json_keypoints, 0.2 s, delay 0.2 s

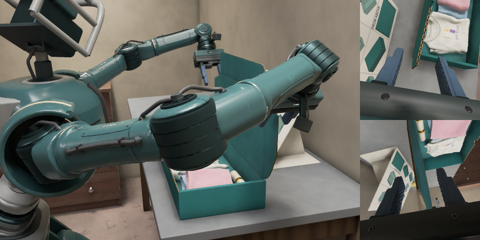R 527 -174 256, 2 70 -71, -100 4 0, 50. L 556 320 259, -2 -63 -77, -100 4 -1, 50. Base. Camera 148 -862 497, 22 93 -29, 97 -24 -4
{"right": {"points": [524.5, -258.2, 341.5, 562.1, -175.1, 256.2, 492.6, -172.4, 256.5]}, "left": {"points": [557.9, 396.1, 351.7, 520.4, 321.3, 258.8, 590.8, 318.7, 259.1]}, "base": [0.0, 0.0, 0.000]}

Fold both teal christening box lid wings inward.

{"right": {"points": [522.9, -250.7, 333.4, 562.0, -167.6, 248.7, 492.5, -164.3, 248.5]}, "left": {"points": [559.4, 389.2, 342.4, 522.0, 314.3, 249.4, 592.4, 311.7, 249.9]}, "base": [0.0, 0.1, 0.000]}
